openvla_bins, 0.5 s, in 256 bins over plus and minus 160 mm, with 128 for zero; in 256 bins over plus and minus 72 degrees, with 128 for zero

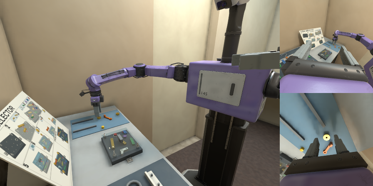R -274 131 866, 2 95 31, -12 -30 95, 50. L 232 -73 301, -89 -3 46, 45 -25 86, 94. Base. Camera 429, -2 -95 -31

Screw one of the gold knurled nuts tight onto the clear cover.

130 142 133 128 128 128 101 128 128 128 128 128 128 255 128 128 128
